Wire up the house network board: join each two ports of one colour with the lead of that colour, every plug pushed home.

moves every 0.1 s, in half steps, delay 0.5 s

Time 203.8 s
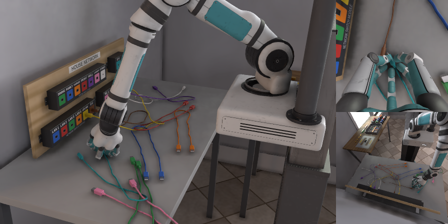C526 R442677537477582553533558425020t500482647i519494647m512513646r488514646l482494647e501534511

R512500493t500493504i507498505m504506504r496507504l493498505
R503500501t500498501i501500502m500500501r500500501l499500502
Rt500501500i499500500m498499499r501499499l501500500
Rt500501499i499501499m498498498r502499499l501500499
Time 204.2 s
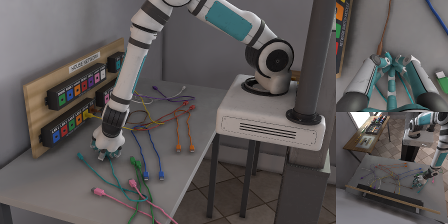C526 R446678534477582553533558425004t500490643i508497642m506508643r494508643l492497642e502533508

Rt500503499i496502498m496496497r503497498l504501498
R502496503t500501499i499501499m497498498r502499499l501501499
R501492506t500496501i504499501m501503500r499503501l495499501
R499490507t500491501i510497502m504508501r495508502l490497502
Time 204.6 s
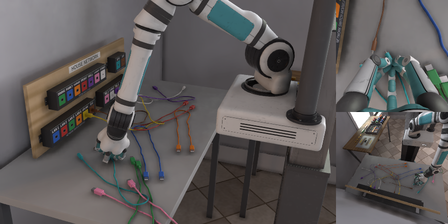C526 R449678532477582553533558425011t500487645i511496645m509510645r492510645l489496645e502533507

R499490507t500490501i511497502m505508501r495508502l489496502
R500484504t500493501m504507502r496507502
R501474502r498503501
R501474502491500496500
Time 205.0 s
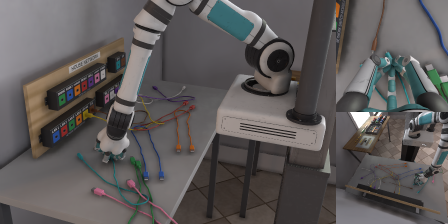C526 R449677532477582553533558425010t500487645i510497644m508510645r492510645l490497644e503532507

R502480503481500490500
R501484506473500488500
R498482505468502488500
R497482504468502488500
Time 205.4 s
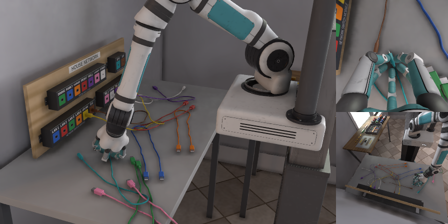C526 R448675533477582553533558425029t500478646i521494646m513518646r487518647l479493646e504530508

R497486504473500488500
R499490503479498491500
R501492502485500494500
R503494501491500496500
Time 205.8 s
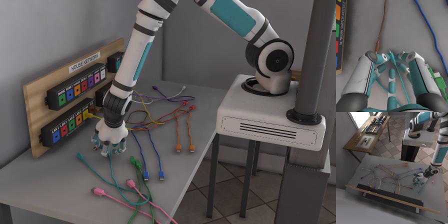C526 R448671533483590539537543417030t500477647i522493647m514519647r487518647l478493646e508524515

hold
hold
R503498501
hold
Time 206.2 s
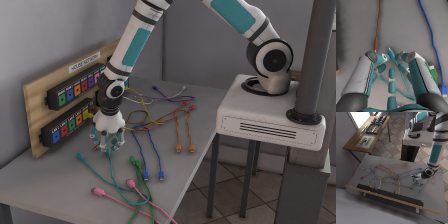C526 R447669533490597522539524411030t500477647i522493647m514519647r487518647l478493646e510522521

hold
R501514511495516498500
R501530518491528496500
R498536522485520494500
R496534518481508495500
R498526513485502497500
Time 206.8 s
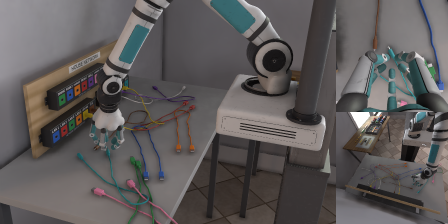C526 R447668533492598520539521411030t500477647i522493647m514519647r487518647l478493646e510522521

R501518506490500499500
R504510503
R503506501
Rm500500499
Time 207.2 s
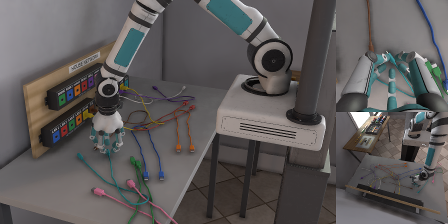C526 R447675536497599512527512405030t500477647i522493647m514519647r487518647l478493646e505528527

Rr500501500
hold
Rr499501500
hold
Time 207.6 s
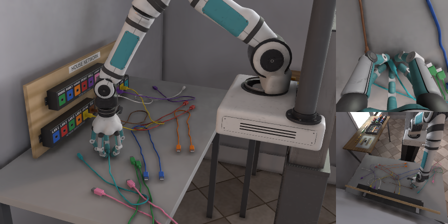C526 R447678537499600506527506404030t500477647i522493647m514519647r487518647l478493646e503530528

Ri498500500m500500501r500499501l501501500
Ri495501500m498497501r502497501l504502500
R503500498
Ri495502500m497496500r503496500l505501500
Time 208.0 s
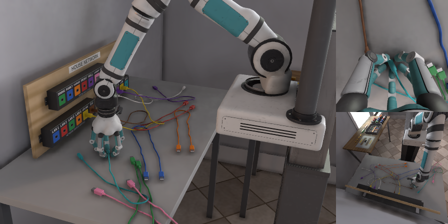C526 R447679537499600506527506404029t500477647i522493647m514519646r487518646l478493646e503530529

R503502501i495502500m497496500r503495500l505501500
Ri495502500m497496500r503496500l505501500
Ri495502500m497496500r503496500l505502500
Ri499500500m499500500r500500499l505502500
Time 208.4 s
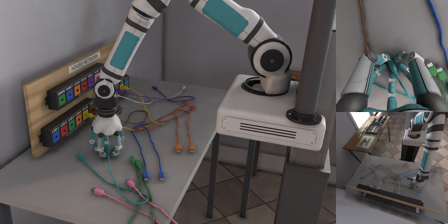C526 R447678537499600506527506404028t500477647i520494647m513518647r488517647l480494647e503530528

Rl505502500
Ri500500499l505502500
Rt500504498i493502497m497495498r504495498l504501497
R504502503503500501500l504501497
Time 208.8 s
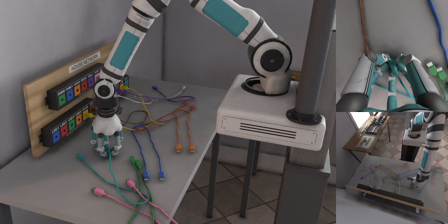C526 R447678537499600506527506404022t500477647i515495647m510514647r490513647l485495647e503530528

R506500499515500503500t500501500i498500499m499498499r501498499l501500499
R506496494529500507500t500498501i501499501m501502501r499502501l499500501
R505496493535500510500i502499500r498503500
R505496493536500512500t500498500i502499500m502503501l499500500
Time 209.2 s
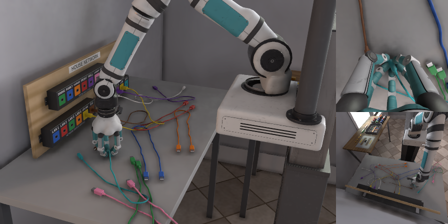C526 R447678537498600506527506404022t500477647i515496647m510514647r490513646l489497648e503530528

R505496493538500511500
R504496491541500512500
R502496492539500513500m502503501r500502501
R502496495524500507500r500501500
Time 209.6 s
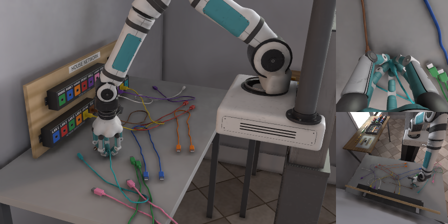C526 R447678537495598520527520406019t500477647i514496647m509512646r491511646l487496648e503530522

R502498499508500502500t500501500
R502498503t500502500
Rt500503500
Rt500502500i498500499m500499500l503500499
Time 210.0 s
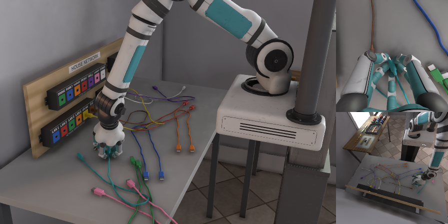C526 R447677536487588547524548416023t500475647i516495647m510513646r489514646l487496647e502532511

R503500498504500503500t500504500i494501499m497496500r502497500l506501499
R504500495509500504500t500506500
R504500495508500502500i499500500m497496500l501500500
R503502496t500503498i495501497m497497498r502498498l506502497
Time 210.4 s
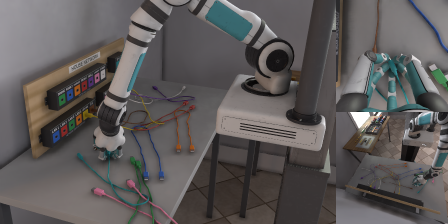C526 R447677536486584553523554419024t500476647i516495647m511515647r489514646l487496647e502533510

Rt500511493i483505490m491488491r509489492l517505489
Rt500518488i473508481m485481483r515482484l527508480
Rt500521487i470508478m483478480r516479482l530508476
Rm484479481r514481484
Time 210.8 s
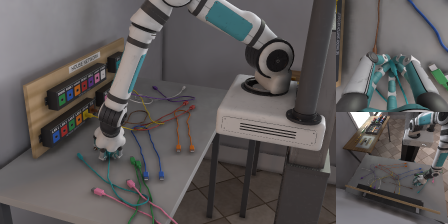C526 R448677535484581556522558422019t500480648i515496648m509512647r490513647l489497648e501534508

R503490501r512482485l528507478
R501482502497500499500i471506479m485480482r512483486
R501476502495500498500
R502470503492500498500i471504478m487481483r512482484l528507478
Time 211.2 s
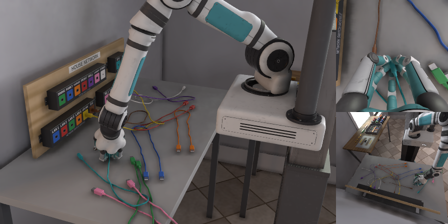C526 R448678534484581556522559422012t500482646i513498646m507510645r493510644l490498646e501535508

R504472503492500498500
R502476503495500498500
R501486502
R503494501498500501500t500516490i471503479m487481484r513482484
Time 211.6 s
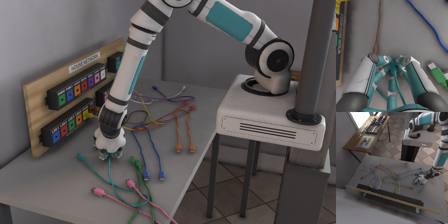C526 R447675534485582555522558421008t500484645i513499646m506509644r494508643l491498646e502532509

hold
Rm488482485
R503496501500502500500t500518489i468503476m487480483r514481482l530508476
R503478496493520499500t500520487i466504473m485479481r515479479l532509473
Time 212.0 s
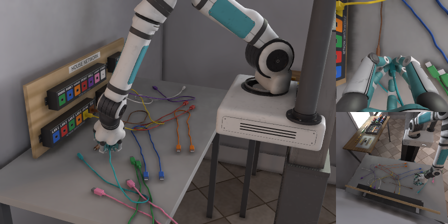C526 R447670535486585552523553419008t500484645i513498646m505508644r494508643l491497646e505528510

R504456491485544497500
R507436484477564499500r516479478l533509472
R510424481471580502500
R511414478467590507500
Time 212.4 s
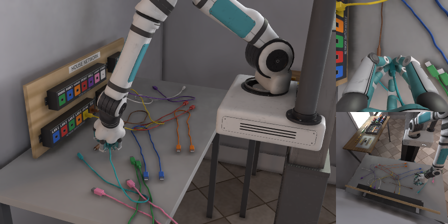C526 R448670535486585551523553418008t500484645i513498646m506508644r494508643l491497646e506528511

R512410477467594511500
R513408479470594517500i465503473m486479481
R516408480475594521500t500521486i467508474m483477477r515479480l532510472
R518410479480596522500
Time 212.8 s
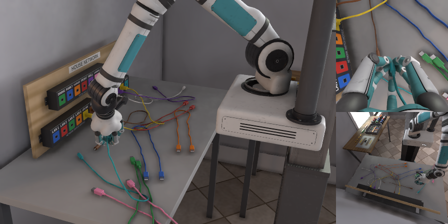C526 R449660532503591542491542410007t500484645i513498646m506508644r494507643l491497646e510522514

R520412478487598521500
R522414481494598517500
R524416485497600511500
R524418485498600505500
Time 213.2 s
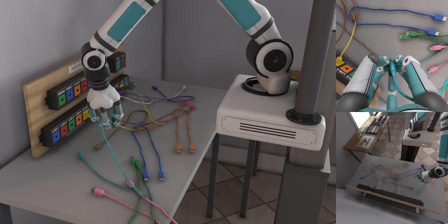C526 R451642526512598514430518431007t500484645i513498646m506508644r495507643l491497646e523511520

R524418486498600501500
R524420486499600498500
R524420486499600498500
R524420486500600500500
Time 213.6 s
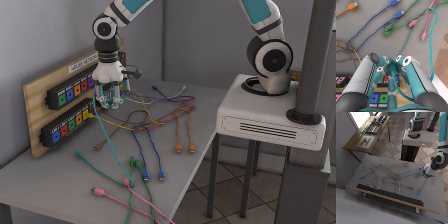C526 R455623521501600501400501496007t500484645i513499646m506508644r494508643l491497646e540501521

R524420486500600500500
R525420488500600500500
R525420488499600498500
R525422488499600498500
